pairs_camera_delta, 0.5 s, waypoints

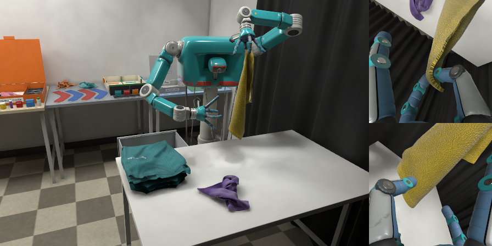R 185 -51 1494, 99 0 16, 14 39 -91, 58, tips 0 -36 123, 96 0 109, 0 36 123, -93 0 111. L 331 -362 1399, 8 98 -20, -8 20 98, 0, tips 0 7 119, 76 0 122, 0 -7 120, -83 0 119. Base. Camera 1615, 3 -92 -39

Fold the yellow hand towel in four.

R: position x=-3 y=+4 z=+2 rotation rx=-0.3 ry=+1.2 rz=-0.1 grip=+1 thumb thumb_x=+0 thumb_y=+0 thumb_z=+0 index index_x=+0 index_y=+0 index_z=+0 middle middle_x=+0 middle_y=+0 middle_z=+0 ring ring_x=-4 ring_y=+0 ring_z=-4 | L: position x=+1 y=+3 z=-3 rotation rx=+0.4 ry=-13.3 rz=-0.9 grip=-1 thumb thumb_x=+0 thumb_y=-15 thumb_z=-11 index index_x=+0 index_y=+0 index_z=+0 middle middle_x=+0 middle_y=+25 middle_z=-20 ring ring_x=-2 ring_y=+0 ring_z=-1 | base forward=+0 left=+0 turn_left=+0.0
